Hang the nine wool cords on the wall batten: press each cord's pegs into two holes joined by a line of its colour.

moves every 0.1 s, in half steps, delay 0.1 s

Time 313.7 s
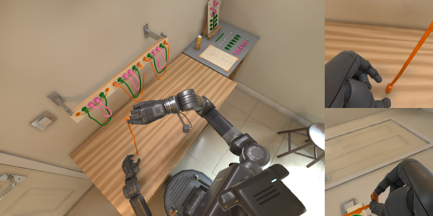C562 R467637312417555510451436441002t514534624i516558626m507545564r490543557l478541552e551689352 L451757300535571561587500450018t515476625i515430626m507457574r490460566l479461560e491749193

R501460497 L505506504
R501472497
L502500499
hold
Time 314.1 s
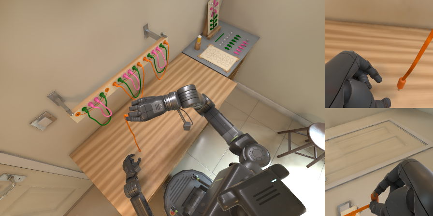C562 R467631312417555510451436441002t514534624i516558626m507545564r490543557l478541552e548683352 L451759301535571561587500450018t515476625i515430626m507457574r490460566l479461560e492750193

R502498499
Rt500509497
hold
hold
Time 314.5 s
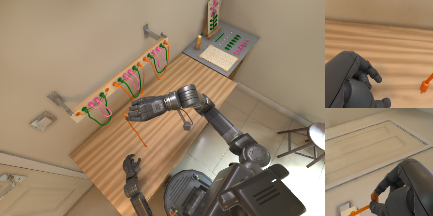C562 R467631312417555510451436441002t514534624i516557626m507545564r490543557l478541552e548683352 L451759301535571561587500450018t515476625i515430626m507457574r490460566l479461560e492750193

R505496497 L504496498
hold
hold
hold
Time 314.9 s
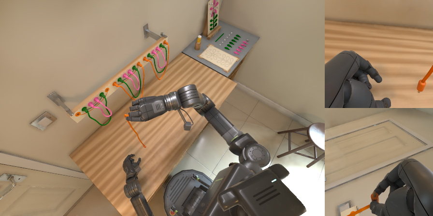C562 R467631312417555510451436441002t513534624i516557626m507545564r490543557l478541552e549683352 L451759301535571561587500450018t515476625i515430626m507457574r490460566l479461560e492750193

hold
hold
hold
hold
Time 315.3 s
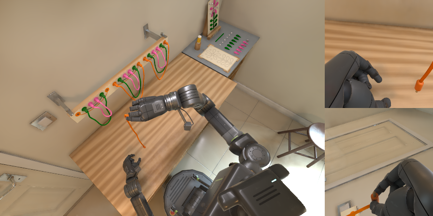C562 R467631312417555510451436441002t513534624i516557626m507545564r490543557l478541552e549683353 L451759301535571561587500450018t515476625i515430626m507457574r490460566l479461560e492750193

hold
hold
hold
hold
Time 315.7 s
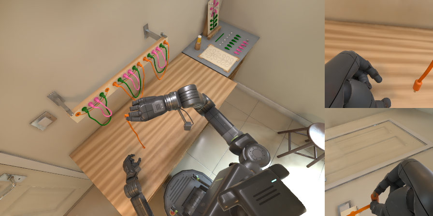C562 R467631312417555510451436441002t513534624i516557626m507545564r490543557l478541552e549683353 L451759301535571561587500450018t515476625i515430626m507457574r490460566l479461560e492750193

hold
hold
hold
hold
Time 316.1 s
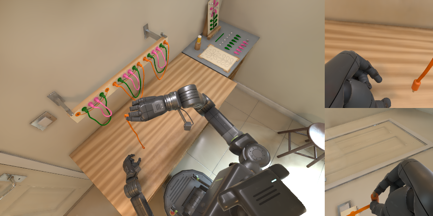C562 R467631312417555510451436441002t513534624i516557626m507545564r490543557l478541552e549683353 L451759301535571561587500450018t515476625i515430626m507457574r490460566l479461560e492750193

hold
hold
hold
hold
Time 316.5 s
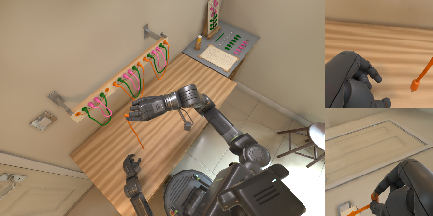C562 R467631312417555510451436441002t513534624i516557626m507545564r490543557l478541552e549683353 L451759301535571561587500450018t515476625i515430626m507457574r490460566l479461560e492750193

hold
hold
L515498519500500496500
L528496542499500489500e500500534
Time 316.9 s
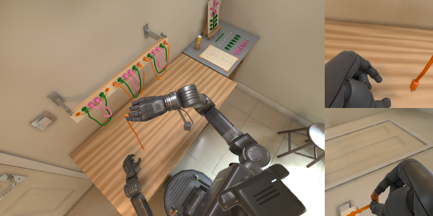C562 R467631312417555510451436441002t513534624i516557626m507545564r490543557l478541552e549683353 L451759301535571561587500450018t515476625i515430626m507457574r490460566l479461560e492750193

L538496555500500487500e483494536
L536496556502498486500e470490529
Rt502509498 L530498545500498487500e477492525
L521496532501500488500e483492520
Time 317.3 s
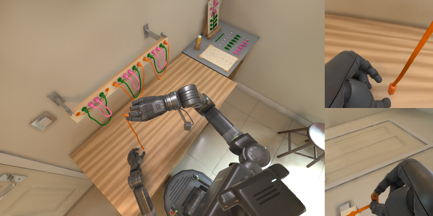C562 R467631312417555510451436441002t513534624i516557626m507545564r490543557l478541552e549683353 L458758312541567562587492451018t515476625i515430626m507457574r490460566l479461560e489749199

L513496516e489496510
hold
hold
hold
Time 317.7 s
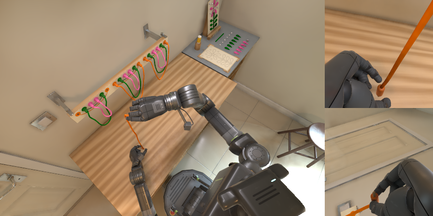C562 R467631312417555510451436441002t514534624i516557626m507545564r490543557l478541552e548683353 L461758315544565562586489450018t515476625i515430626m507457574r490460566l479461560e487748202

hold
hold
hold
L497498495t500495500i500507500
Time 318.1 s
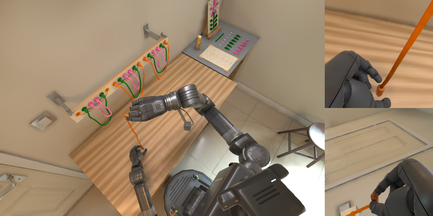C562 R467631312417555510451436441002t514534624i516557626m507545564r490543557l478541552e548683353 L460758315544565562586489450018t515476625i515430626m507457574r490460566l479461560e487748202

L494498492
Lt500495500i500507500
L501498497t500495500i501507500
Lt500495500i501507500
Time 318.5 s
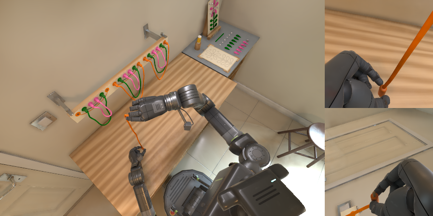C562 R467631312417555510451436441002t514534624i516557626m507545564r490543557l478541552e548683353 L460758314544565562586489450009t515471625i515437626m507457574r490460566l479461560e486748201

Lt500495500i501507500
Lt500495500i501507500
Lt501496499i501506498l500500499
Lt501491497i502511496m500500498r500500498l500500498
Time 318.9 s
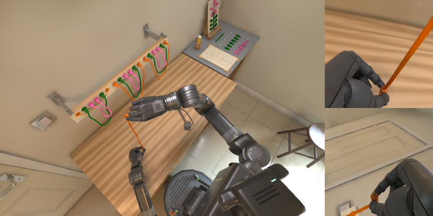C562 R467631312417555510451436441002t514533624i516557626m507545564r490543557l478541552e548683353 L460758314544565562586489450003t515468625i516442627m507457574r490460566l479461560e486748201

Lt502485494i503515493m500500497r500500497l501500497
Lt501484494m500500497
Lt501483495i502515494m500500497r500500497l501499497
Lt502484495m500500497r500500497
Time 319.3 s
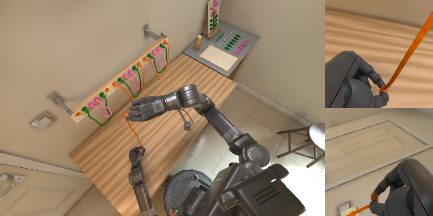C562 R467631312417555510451436441002t514534624i516557626m507545564r490543557l478541552e548683353 L460758314544565562586489450002t515467624i517444626m507457571r490460563l479461557e486748201

Lm500500497l500500498
Lm500500497r500500497l500500498
hold
Li503516494m500500497r500499497l500499498
R502500499 L501496497501500502500
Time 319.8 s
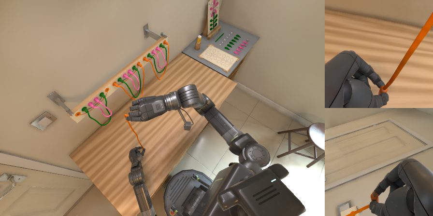C562 R467631312417555510451436441002t514534624i516557626m507545564r490543557l478541552e548683353 L460758314544565562586489450002t515466624i516443626m507457567r490460560l479460554e486748201

R508516507495502498500 L494478492503504510500m500500497r500499498l500499498
R518536518492506497500 L485454483505510522500
R526558529489508497500 L475426474507514530500
R532574535487508496500e552572505 L470410468507516535500m500499499r500499499l500499499
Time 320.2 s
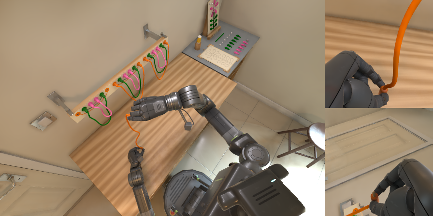C562 R468635313418556510449435443002t514534624i516557626m507545564r490543557l478541552e551687353 L458754313541567561585496448002t515466624i517444626m507457564r490459557l478459552e484747200

R535584541484508495500 L465400464508518537500
R535584541486508494500 L467400463508518537500
R535586541486508494500 L468398465508518537500m500499499r499499499
R533584537486508494500 L469398466508518537500
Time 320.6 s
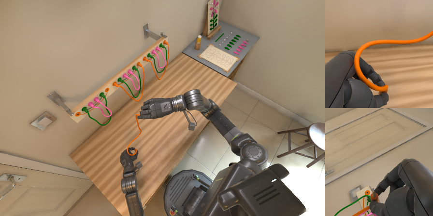C562 R475651322420559509444432453002t514534624i516557626m507545564r490543557l478541552e563702354 L451736306531574560577519439002t515466624i517444626m507456563r490458556l478458551e473741193

R532588535486508494500 L468396469508518537500
R529590534486508494500 L472396472508518537500
R525590530486506494500e570562470 L476394476508518537500
R520592526486508494500 L481392481508518537500
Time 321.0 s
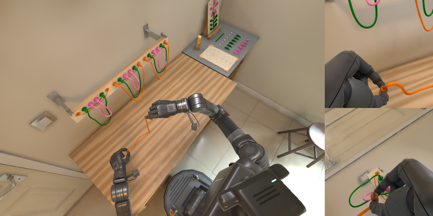C562 R481669329423563507439430464002t514534624i516557626m507545564r490543557l478541552e579715351 L444716300518577561561539431002t515466624i517444626m507455563r490458556l478458551e461731188

R515596519486508494500 L487390489508518537500
R509598513486508494500 L494390497508518537500
R500600504486508494500 L501390506508518537500
R492598493486508494500 L510392515509518536500
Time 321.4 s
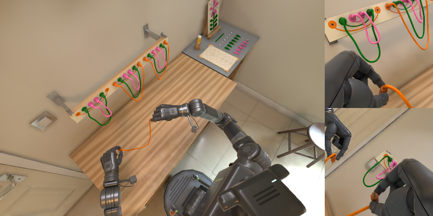C562 R484689333426567504435429474002t514534624i516557626m507545564r490543557l478541552e592726344 L441694298506578563540556427002t515466624i517444626m507455563r490458556l478458551e451720188

R485596483487508496500 L516396523509516536500
R480594479487508496500e504552439 L522398529508516537500
R475592473486508494500 L526400534508518537500
R473592469486508494500 L528398537508518537500
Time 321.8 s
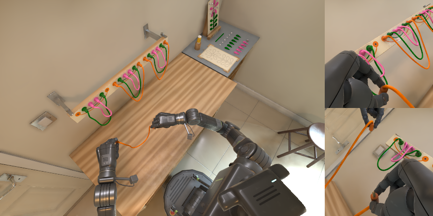C562 R481709331428570501431429485002t514534624i516557626m507545564r490543557l478541552e596736333 L443673302494574567515567427002t515466624i517444626m507455563r490458556l478458551e444709197

R471590466486508494500 L529400539508518537500
R468588465487508496500 L532402540508518537500
R467586463487508496500 L535404541509518536500
R467584463486508494500 L535406541509516536500
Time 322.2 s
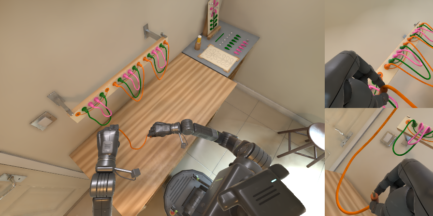C562 R475728324431573498428431496002t514534624i516557626m507545564r490543557l478541552e595744321 L448653311484568571488570430002t515466624i517444626m507455563r490458556l478458551e440695209

R472576467486508494500 L530416536508516537500
R476566472486508494500 L527426531509518538500
R483548480488508495500 L521446523508516532500
R487534484489506497500 L515460515507512526500
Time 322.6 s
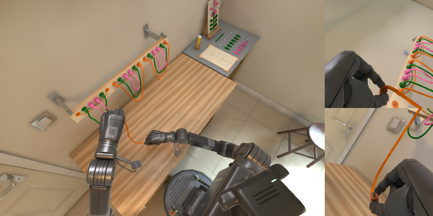C562 R469744318434575494425434507002t514534624i516557626m507545564r490543557l478541552e592750309 L454636319477560577462567436002t515466624i517444626m507455563r490458556l478458551e439683220

R493516490 L508480507505506513500
Re495504487 L503492501503502505500
hold
hold
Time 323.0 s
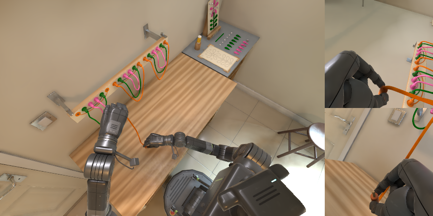C562 R467748316435576492424436512002t514534624i516557626m507545564r490543557l478541552e590751304 L455631321474554580451564441002t515466624i517444626m507455563r490458556l478458551e440679223

L504498498
hold
hold
R501498502 L504498500
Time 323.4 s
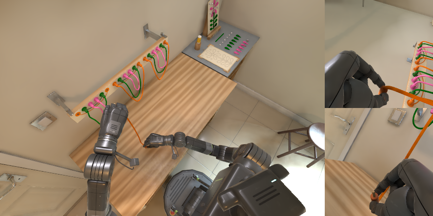C562 R467748316435576492424436512002t514534624i516557626m507545564r490543557l478541552e590751303 L455631321474554580451564441002t515466624i517444626m507455563r490458556l478458551e440679222

hold
hold
hold
hold
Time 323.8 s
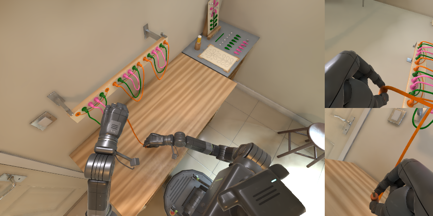C562 R467748316435576492424436512002t514534624i516557626m507545564r490543557l478541552e590751304 L455631321474554580451564441002t515466624i517444626m507455563r490458556l478458551e440679223

Rt500510497i501492497
hold
hold
R502496499t501508498i501493498
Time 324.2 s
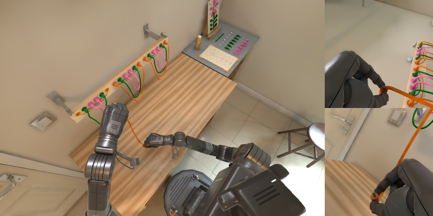C562 R467748316435576492424436512002t513534624i516558626m507545564r490543557l478541552e590751304 L455631321474554580451564441002t515466624i517444626m507455563r490458556l478458551e440679223

R502494499t501503499i501497499
Rt501499500i500501500
R502494499
R502492499t500498500i499502500
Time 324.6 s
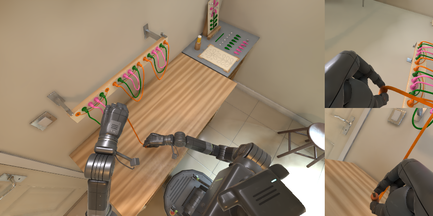C562 R467748316435576492424436512003t513533624i516559626m507545564r490543557l478541552e589751304 L455631321474554580451564441002t515466624i517444626m507455563r490458556l478458551e440679223

R503494501497500499500t500498500i500502500
R504500507490498494500t500495500i499506500m500500501r500500501l500500501
R506508515481496485500t501491500i499510500m500501504r500499502l500500503
R508516523474494480500t501494500m500500505r500498506l500499503
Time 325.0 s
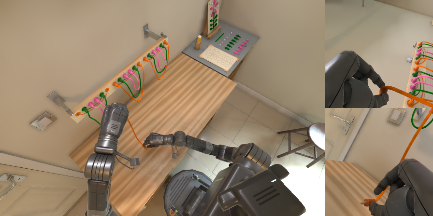C562 R468748316436576490423438513008t513530624i516561626m507545564r490543557l478541552e589751305 L455631321474554580451564441002t515467624i517444626m507455563r490458556l478458551e440679223

R510520528468492478500m499500503r500499504l500500503
R512520528466492482500t501499500m499498505r500500504l501498504
R511520526464496483500r500500503l501499504
R511520521464500483500m500499504l501499503
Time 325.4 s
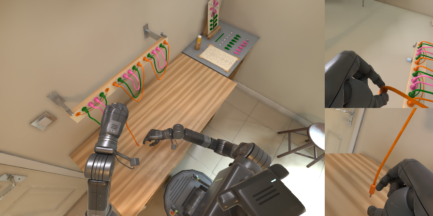C562 R470752321448581471414453521018t514524624i515570626m506544569r490541562l478540556e587748313 L455631321474554580451564441002t515467624i517444626m507455563r490458556l478458551e440679223

R510516520465504484500r500500502
R509516518466510486500m500501502r500499502
R509514518467518488500l500500501
R509514513469524489500
